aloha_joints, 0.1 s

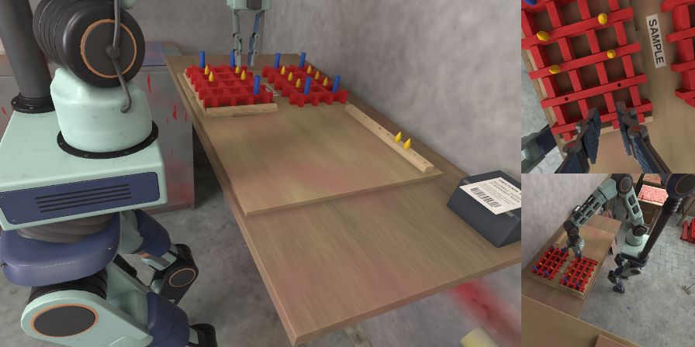R joints -26 24 23 102 -12 56 -36, 375 328 1001, 1 -1 -100, 100 0 1, 24. Torso joints 362. Base. Camera 64 -506 1273, 35 73 -59, 93 -36 10
[-0.452, 0.426, 0.397, 1.786, -0.212, 0.976, -0.634, 0.17, 0.362, 0.000, 0.000, 0.000]

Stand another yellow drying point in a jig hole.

[-0.358, 0.438, 0.377, 1.781, -0.209, 0.965, -0.747, 0.17, 0.362, 0.000, 0.000, 0.000]
